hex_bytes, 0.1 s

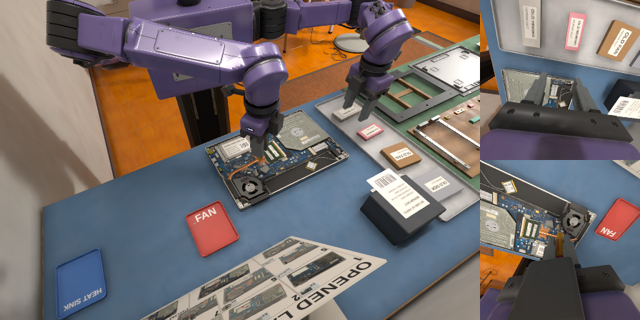R 28 453 393, 0 100 0, -50 0 -87, 16. L 304 469 540, 0 100 0, 46 0 -89, 50. Base. Camera 1390, -3 78 62, 100 4 0

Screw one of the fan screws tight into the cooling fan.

80180E81E8067FF592FEE800800800800800800776800800800
